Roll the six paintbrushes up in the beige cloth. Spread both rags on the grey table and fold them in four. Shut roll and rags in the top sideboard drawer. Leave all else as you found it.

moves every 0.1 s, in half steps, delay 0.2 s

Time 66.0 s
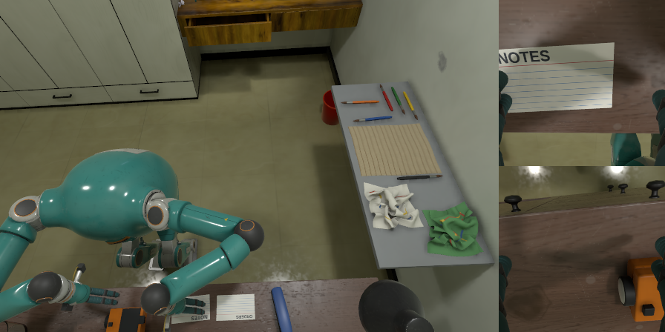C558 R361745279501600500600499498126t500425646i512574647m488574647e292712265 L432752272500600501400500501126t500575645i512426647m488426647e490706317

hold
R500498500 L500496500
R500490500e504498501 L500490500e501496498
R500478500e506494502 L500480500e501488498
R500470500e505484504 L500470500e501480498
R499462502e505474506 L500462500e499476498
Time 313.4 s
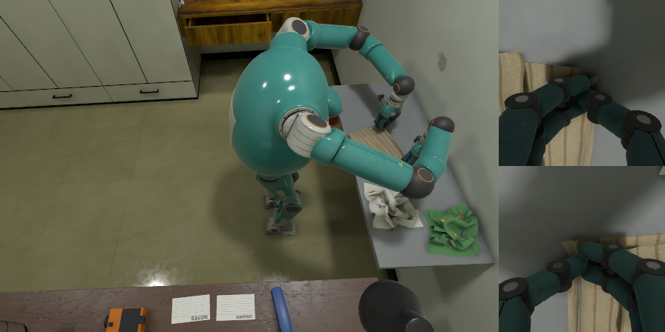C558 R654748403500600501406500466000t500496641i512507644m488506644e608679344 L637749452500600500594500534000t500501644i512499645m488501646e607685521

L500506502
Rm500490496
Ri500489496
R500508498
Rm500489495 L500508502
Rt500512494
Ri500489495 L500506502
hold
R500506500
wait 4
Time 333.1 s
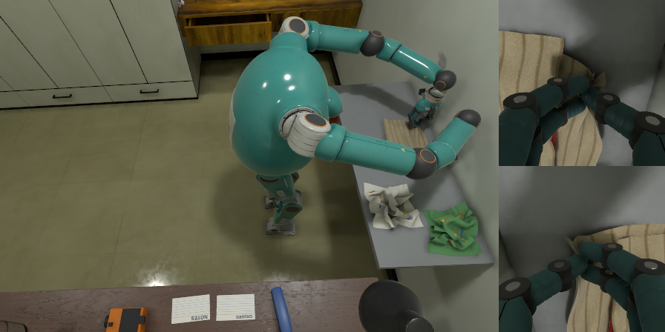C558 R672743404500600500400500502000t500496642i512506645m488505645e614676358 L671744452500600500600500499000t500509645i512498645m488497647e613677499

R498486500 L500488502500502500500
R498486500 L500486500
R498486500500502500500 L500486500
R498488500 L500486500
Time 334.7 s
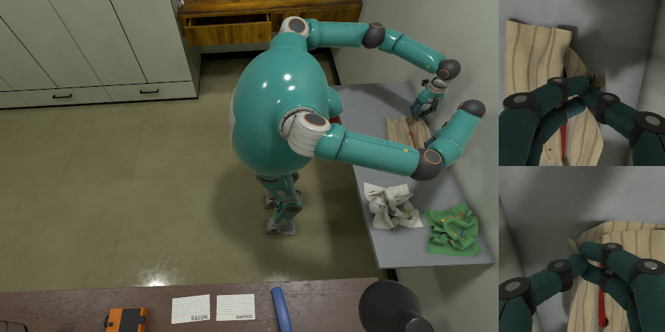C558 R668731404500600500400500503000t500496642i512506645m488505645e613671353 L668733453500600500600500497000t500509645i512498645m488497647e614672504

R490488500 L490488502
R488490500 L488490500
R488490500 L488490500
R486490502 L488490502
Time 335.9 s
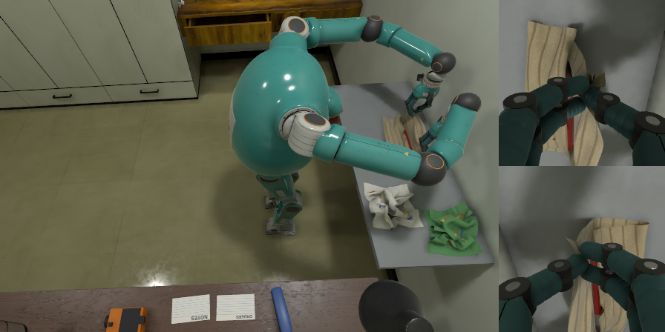C558 R660724405500600500400500503000t500496642i512506645m488505645e612667348 L661726453500600500600500497000t500509645i512498645m488497647e613669511

R488492500 L488492502
R488492502 L486492500
R488492502 L486492500
R488492502 L488492500
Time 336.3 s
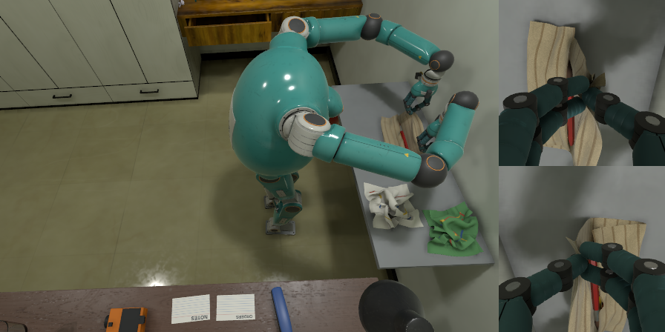C558 R658723405500600500400500504000t500496642i512506645m488505645e611667346 L658724453500600500600500497000t500509645i512498645m488497647e613668513

R488494500 L488494502
R488494500 L488494502
R488494500 L488494502
R488494502 L488494500
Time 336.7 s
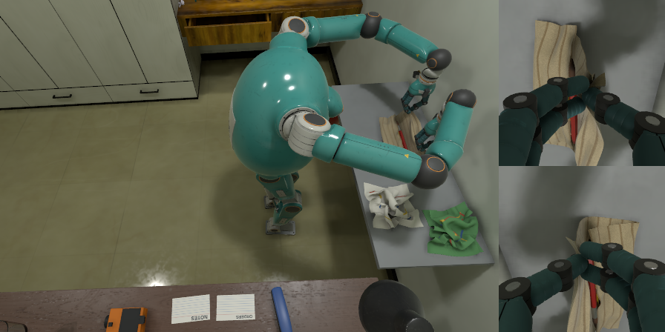C558 R655721405500600500400500503000t500496642i512506645m488505645e611666345 L655723453500600500600500497000t500509645i512498645m488497647e612667515

R488494502 L488494502
R488494502 L488494502
R488494500 L488494502
R490494500 L488494500
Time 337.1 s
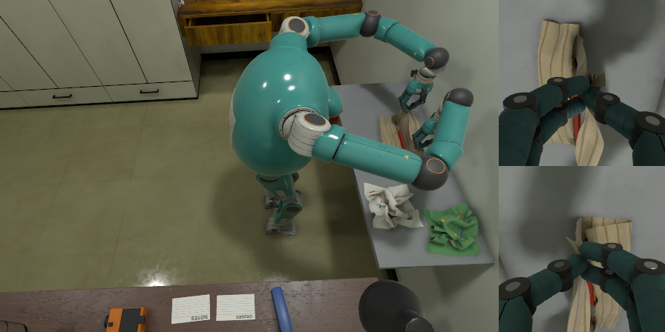C558 R652720405500600500400500504000t500496642i512506645m488505645e610665343 L653721454500600500600500497000t500509645i512498645m488497647e612667517

R490494500 L490494500
R490494500 L490496500
R490496500 L490496500
R488496502 L490494502
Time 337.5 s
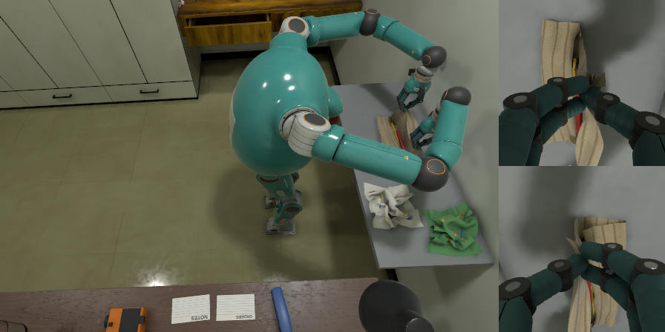C558 R650719405500600500400500504000t500496642i512506645m488505645e610665342 L650720454500600500600500497000t500509645i512498645m488497647e612666518

R490496502 L490494502
hold
R498498500
hold
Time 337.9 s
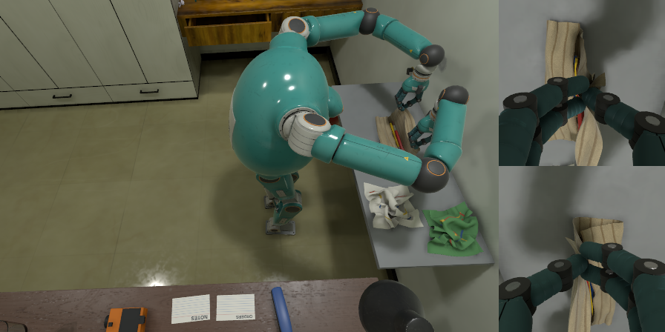C558 R648718406500600500400500504000t500496642i512506645m488505645e609664341 L648719454500600500600500497000t500509645i512498645m488497647e611666519

R500500500
hold
hold
hold
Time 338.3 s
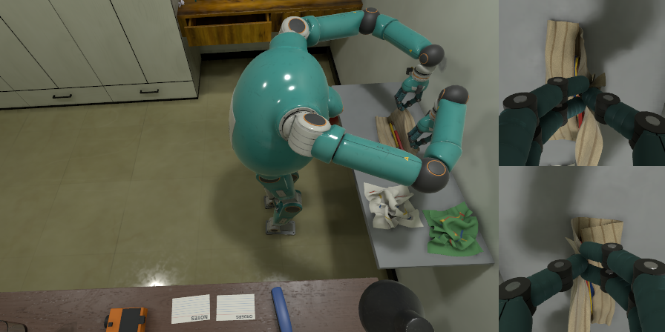C558 R647717406500600500400500504000t500496642i512506645m488505645e609664341 L648719454500600500600500497000t500509645i512498645m488497647e611666519

hold
R506504500 L506504500
R512508500 L510508498
R514510498 L512510498
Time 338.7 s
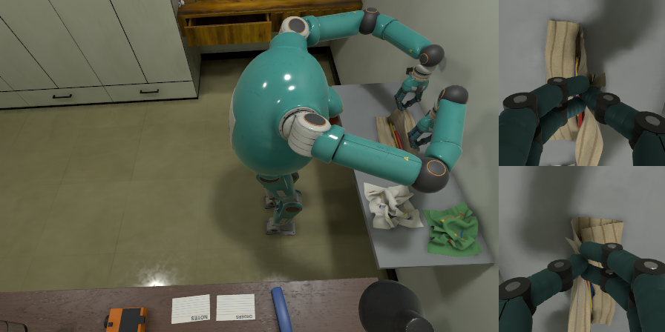C558 R647717406500600500400500504000t500496642i512506645m488505645e609664341 L648719454500600500600500497000t500509645i512498645m488497647e611666519

R514510498 L514508498
R514510498 L516510500
R514510498 L514510500
R516510498 L514510498
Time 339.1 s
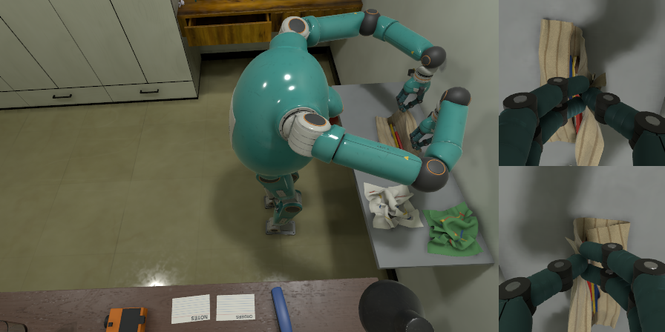C558 R650719405500600500400500503000t500496642i512506645m488505645e610665343 L650721454500600500600500497000t500509645i512498645m488497647e612667518

R518510500500498500500 L516510498
R516510500 L516512500500498500500
R516512498 L516512498
R516512498 L516512498
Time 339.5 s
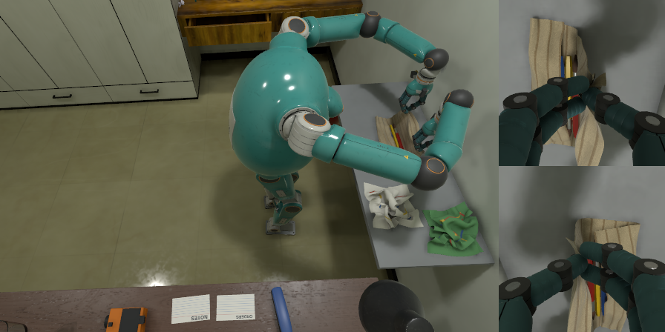C558 R654722405500600500400500503000t500496642i512506645m488505645e610666344 L654723453500600500600500497000t500509645i512498645m488497647e612668516

R518512498 L516512498
R518514500 L516514498
R516514500 L516516498
R516514498500498498500 L516514498500498500500
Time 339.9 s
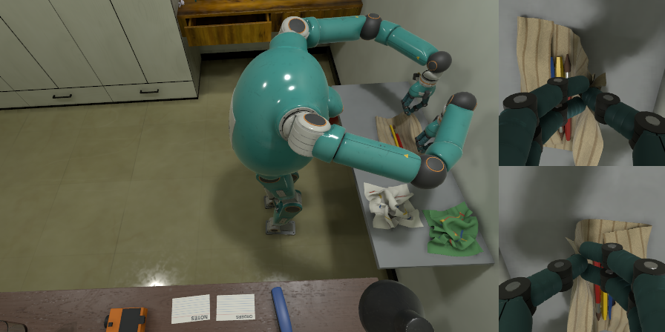C558 R657724405500600500400500503000t500496642i512506645m488505645e611667346 L657726453500600500600500497000t500509645i512498645m488497647e613669514

R518514498 L514514500
R518516498 L514516500
R516516500 L516516498
R516516500500498500500 L516516498500498498500
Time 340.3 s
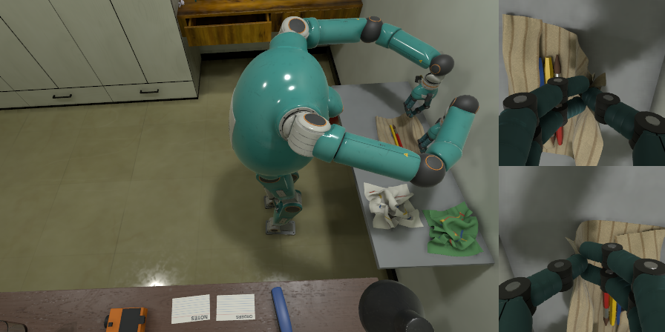C558 R661727405500600500400500502000t500496642i512506645m488505645e612669348 L660729453500600500600500498000t500509645i512498645m488497647e613670511

R516516498 L514516498
R514518498 L512518498
R514518498 L512516498
R514516498500498500500 L514516500500498500500
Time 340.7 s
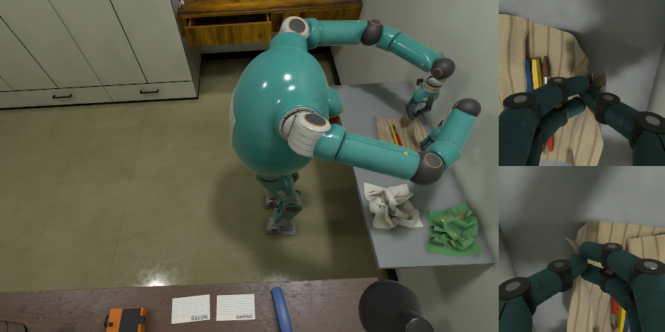C558 R665731404500600500400500501000t500496642i512506645m488505645e612670351 L664733453500600500600500499000t500509645i512498645m488497647e613672508

R514516500 L512518500
R512518500 L510518498
R512520498 L510518498
R510518498 L510518498500498500500
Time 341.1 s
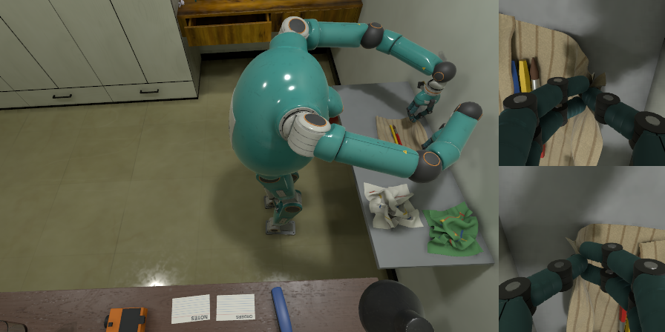C558 R668735404500600500400500500000t500496642i512506645m488505645e613672353 L666736453500600500600500500000t500509645i512498645m488497647e614673506

R508518500500498500500 L508520498
R508518500 L506518500
R508518500 L506518500
R508516500 L506518498
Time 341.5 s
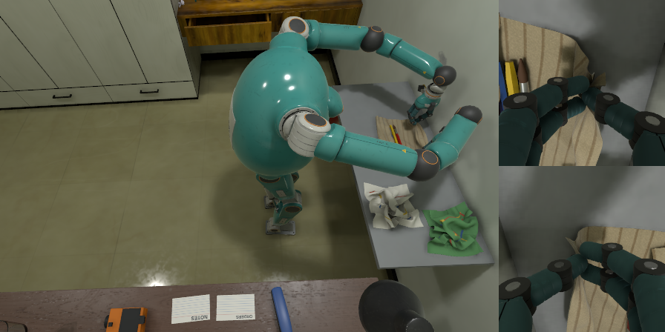C558 R670739404500600500400500499000t500496642i512506645m488505645e613674355 L668740452500600500600500501000t500509645i512498645m488497647e614675503

R508516500 L506518498498498500500
R508516498 L506516500
R506516498 L506516500
R504516500 L504516500
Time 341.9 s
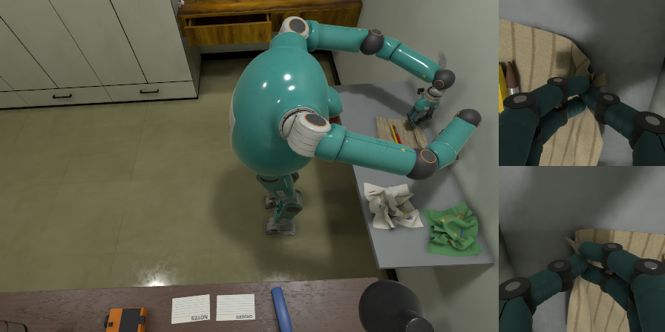C558 R672743404500600500400500499000t500496642i512506645m488505645e614676358 L670744452500600500600500501000t500509645i512498645m488497647e613677501

R502516500 L502514500
R502510500 L502508500
hold
hold
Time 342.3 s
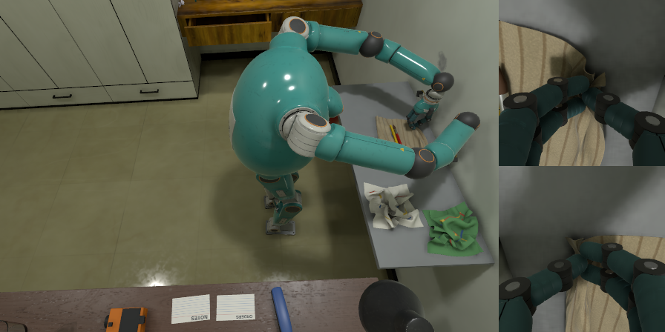C558 R673746404500600500400500499000t500496642i512506645m488505645e614678359 L671748452500600500600500502000t500509645i512498645m488497647e613679500

hold
R498494500500498500500 L498496500
R498488500 L496490500
R500484502 L496486502
R500484502 L496488502
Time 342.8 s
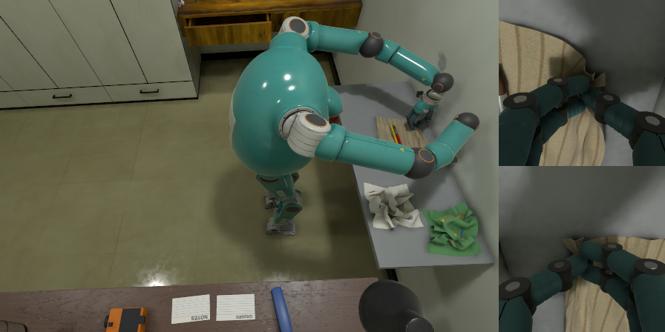C558 R673746404500600500400500498000t500496642i512506645m488505645e614678359 L671748452500600500600500502000t500509645i512498645m488497647e613679500

R498484502 L496488500
R498484500 L498486500
R498484500 L496486502
R500484502 L496488502
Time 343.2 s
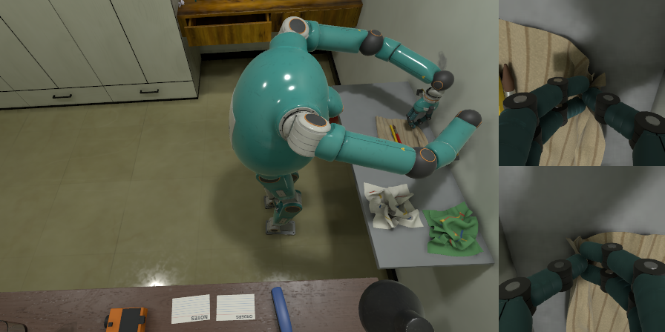C558 R673743404500600500400500498000t500496642i512506645m488505645e614676358 L670745452500600500600500502000t500509645i512498645m488497647e613678501

R500484502 L496488502502500500500
R498484500 L494486500
R496484500 L494486500
R496482500 L494486502
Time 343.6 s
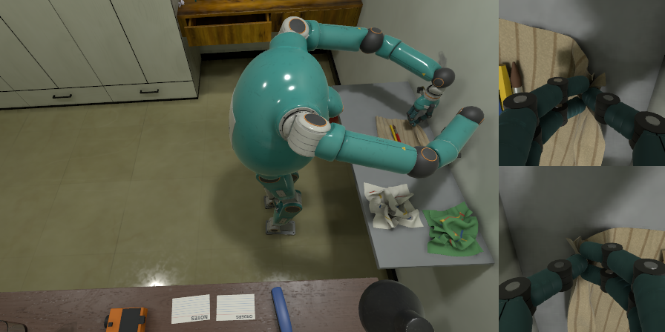C558 R672739404500600500400500498000t500496642i512506645m488505645e614674358 L669742453500600500600500502000t500509645i512498645m488497647e613676503

R494482502 L494486502
R494482502 L494486502
R494484502 L492486500
R494484500 L492486500
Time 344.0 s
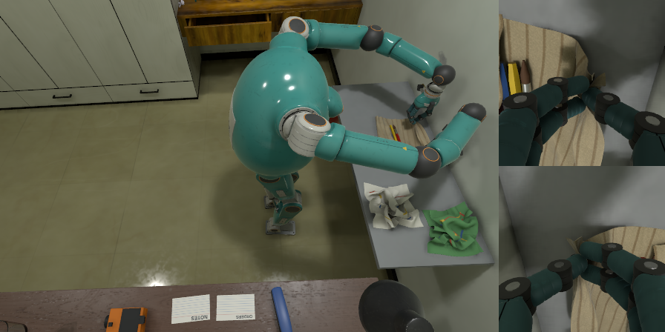C558 R671735404500600500400500498000t500496642i512506645m488505645e614672356 L668739453500600500600500502000t500509645i512498645m488497647e613674505

R492484500 L492486502
R490482500 L492486502
R490482502 L492486502
R490484502 L490486500
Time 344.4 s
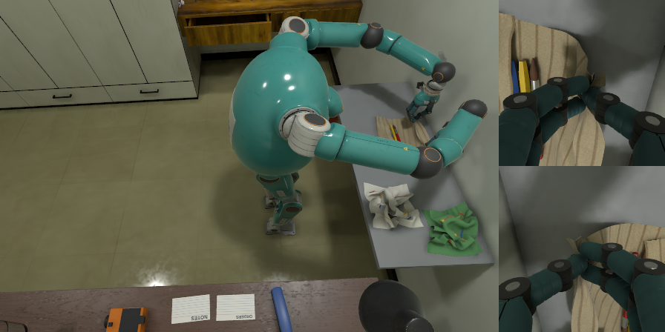C558 R670732405500600500400500498000t500496642i512506645m488505645e614671355 L666736453500600500600500502000t500509645i512498645m488497647e613673507

R490484500 L490486502
R488482500 L490486502
R488482502 L490486500
R488484502 L488488500
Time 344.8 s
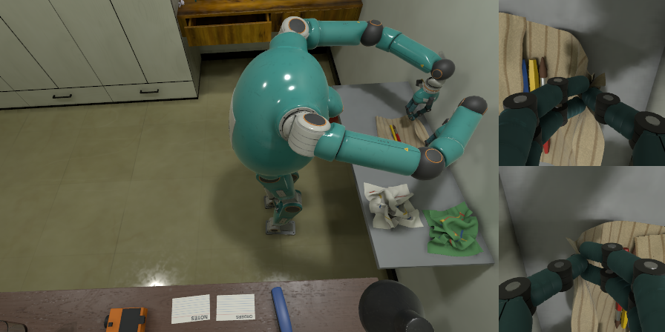C558 R668728405500600500400500498000t500496642i512506645m488505645e613669353 L664733453500600501600500502000t500509645i512498645m488497647e613672509

R488486500 L488488502
R486486500 L486488502
R486486502 L486486500
R486486502 L486488500
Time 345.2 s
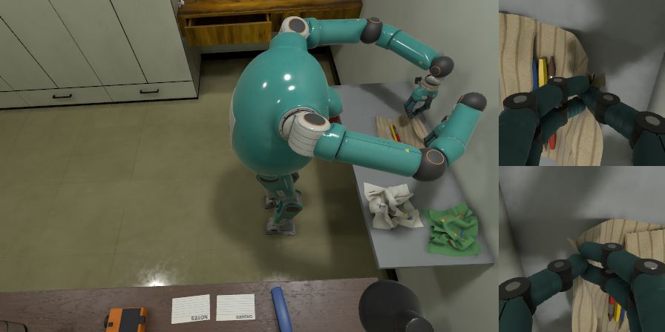C558 R665724405500600500400500498000t500496642i512506645m488505645e613667351 L661730454500600500600500502000t500509645i512498645m488497647e613671511

R484486500 L486488502
R484486500 L486488502
R484486502 L486488500
R484488500 L484490500
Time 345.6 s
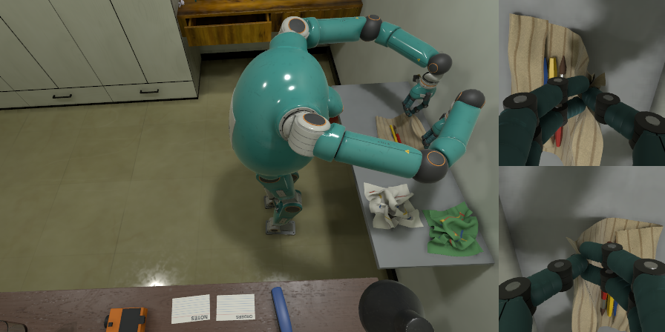C558 R662721405500600500400500498000t500496642i512506645m488505645e612666349 L658727454500600500600500502000t500509645i512498645m488497647e613669513

R484488500 L484490502
R486486500 L484488502
R486486500 L486488500
R484488500 L486488500
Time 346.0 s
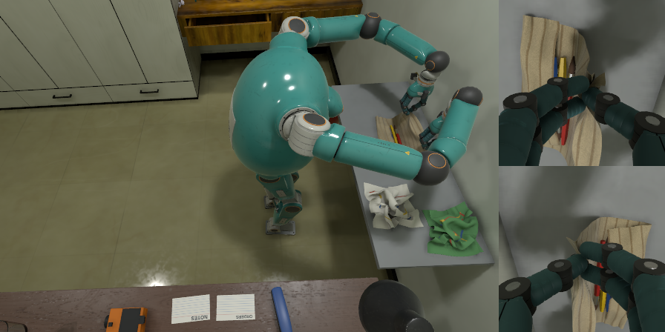C558 R658719405500600500400500498000t500496642i512506645m488505645e611664347 L655725454500600500600500502000t500509645i512498645m488497647e612668515

R484490500 L486490502
R484490502 L486488502
R484488502 L484490500
R484488500 L484490500
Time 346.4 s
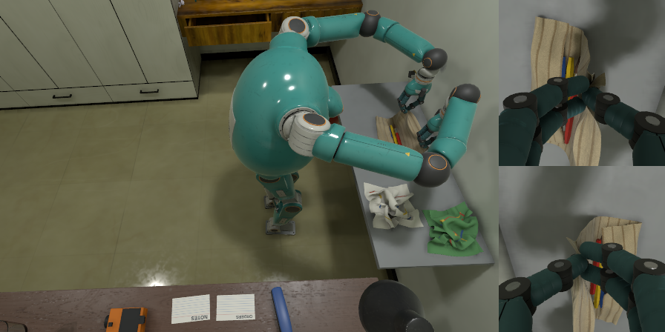C558 R655716405500600500400500498000t500496642i512506645m488505645e611663345 L652722454500600500600500502000t500509645i512498645m488497647e612667517

R484490500 L486490502
R486490500 L486490502
R486490500 L486490500
R484490502 L486490500
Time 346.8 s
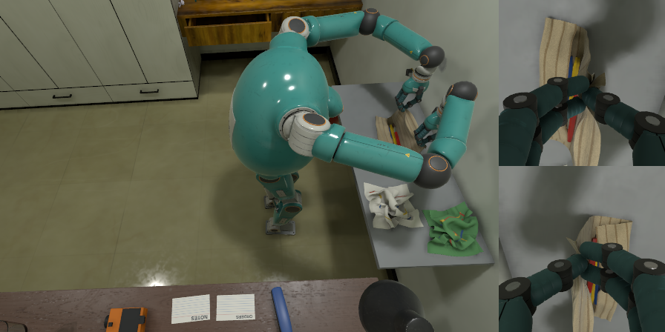C558 R651713406500600500400500498000t500496642i512506645m488505645e610662343 L649720454500600500600500502000t500509645i512498645m488497647e611666519

R484490502 L486490500
R486490500 L486490500
R488490500 L486490500
R486492500 L486492502e498504504
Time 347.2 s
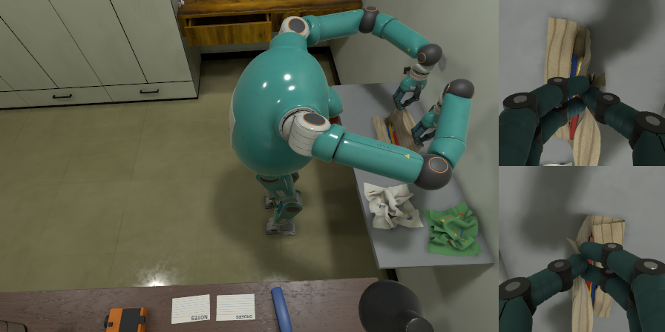C558 R648711406500600500400500498000t500496642i512506645m488505645e609661342 L645718454500600500600500502000t500509645i512498645m488497647e611665521

R486492500 L488492502
R486492500 L488492502
R488492500 L488492500
R488492500 L488492500
